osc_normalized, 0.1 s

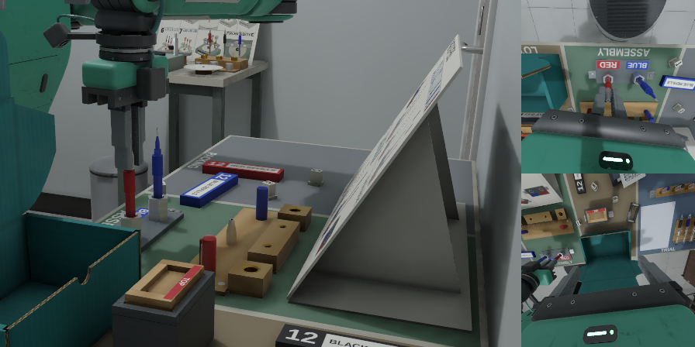R 442 -409 1140, 0 0 -100, 0 -100 0, 110. L 394 -152 937, 0 1 -100, 20 98 1, 12. Camera 737 -879 1156, -22 93 -28, 97 25 4

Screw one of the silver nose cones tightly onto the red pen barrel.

[0.000, 0.000, 0.000, 0.000, 0.000, 0.000, -1.00, 0.000, 0.000, 0.000, -0.003, 0.000, -0.355, 1.00]
